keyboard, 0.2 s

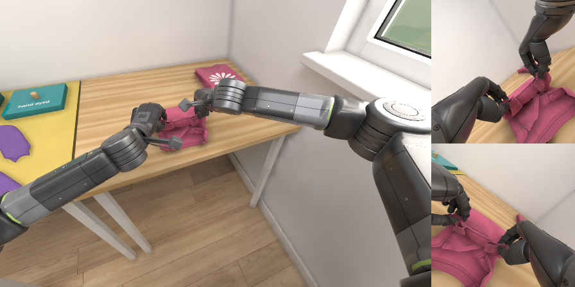R -40 403 503, -16 96 22, -35 -26 90, 0, tips 17 45 122, 21 59 126, 3 55 125, -13 49 122, -27 52 110. L -159 402 459, 5 80 59, 2 59 -81, 0, tips 17 -44 122, 22 -59 126, 4 -56 125, -13 -51 122, -27 -53 109. Base. Camera 479, 2 73 68, 100 -3 0

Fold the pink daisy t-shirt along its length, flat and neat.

R> d1 f4 s4 L> d2 f3 s3
